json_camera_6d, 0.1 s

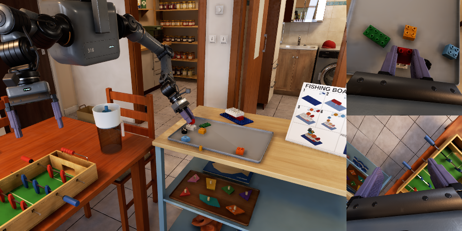R -366 35 678, 20 97 13, -92 23 -32, 94. L 96 22 1339, 59 81 -5, -52 33 -79, 31. Base. Camera 591, -2 -92 -38
{"right": {"position": [-0.366, 0.035, 0.678], "rotation": [0.337, 0.059, -0.940, -0.920, 0.232, -0.316], "gripper": 0.094}, "left": {"position": [0.096, 0.022, 1.339], "rotation": [0.616, -0.491, -0.616, -0.523, 0.330, -0.786], "gripper": 0.031}, "base": [0.000, 0.000, 0.000]}

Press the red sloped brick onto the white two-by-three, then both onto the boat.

{"right": {"position": [-0.366, 0.035, 0.678], "rotation": [0.337, 0.059, -0.939, -0.920, 0.232, -0.316], "gripper": 0.094}, "left": {"position": [0.102, 0.029, 1.337], "rotation": [0.616, -0.492, -0.616, -0.523, 0.329, -0.786], "gripper": 0.000}, "base": [0.000, 0.000, 0.000]}
